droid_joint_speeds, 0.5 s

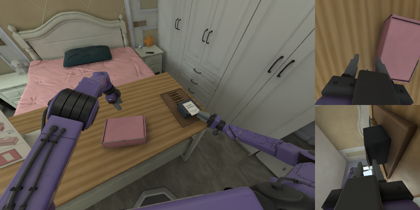R joints 31 74 108 82 50 -58 -42, 539 -366 80, 74 67 0, 0 0 -100, 30. L joints 111 -19 -26 54 -155 80 52, 648 156 141, -1 -20 -98, -100 1 0, 50. Torso joints 805. Base. Head -9 48. Camera 127 -15 689, 66 -10 -75, -15 -99 0

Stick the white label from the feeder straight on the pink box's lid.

[0.02, -0.03, -0.01, -0.02, -0.01, 0.02, 0.00, 0.69, 0.01, -0.01, 0.00, 0.01, 0.00, 0.00, 0.00, 0.47, 0.000, 0.000, 0.000, 0.000, 0.00, 0.00]
